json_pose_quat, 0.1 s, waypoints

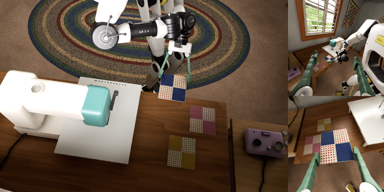R 368 -303 127, 47 -48 -74, -72 -69 -1, 117. L 457 92 567, -19 -95 -26, -98 17 8, 124. Camera 749 -804 985, -38 33 -86, 60 80 4
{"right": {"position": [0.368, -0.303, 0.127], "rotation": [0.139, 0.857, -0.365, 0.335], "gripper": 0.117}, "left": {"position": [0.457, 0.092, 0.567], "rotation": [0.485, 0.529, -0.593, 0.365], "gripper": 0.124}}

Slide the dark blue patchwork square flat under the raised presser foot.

{"right": {"position": [0.364, -0.302, 0.125], "rotation": [0.138, 0.857, -0.365, 0.335], "gripper": 0.108}, "left": {"position": [0.457, 0.091, 0.565], "rotation": [0.487, 0.533, -0.589, 0.362]}}
